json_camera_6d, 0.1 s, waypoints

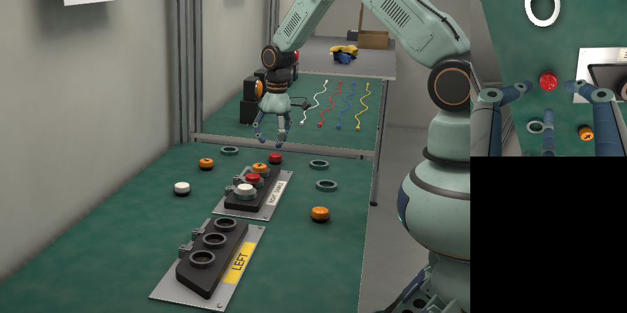R 120 -51 1578, -1 94 34, -73 22 -64, 58, tips 0 -37 146, 32 18 147, -32 18 147. Base. Camera 1368, 1 -94 -34
{"arm": {"position": [0.120, -0.051, 1.578], "rotation": [0.681, 0.257, -0.685, -0.732, 0.224, -0.644], "gripper": 0.058, "thumb": [0.000, -0.037, 0.146], "index": [0.032, 0.018, 0.147], "middle": [-0.032, 0.018, 0.147]}, "base": [0.000, 0.000, 0.000]}

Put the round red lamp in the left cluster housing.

{"arm": {"position": [0.125, -0.022, 1.588], "rotation": [0.680, 0.261, -0.685, -0.733, 0.222, -0.643], "gripper": 0.025, "thumb": [0.000, -0.019, 0.142], "index": [0.010, 0.005, 0.139], "middle": [-0.010, 0.005, 0.139]}, "base": [0.000, 0.000, 0.000]}
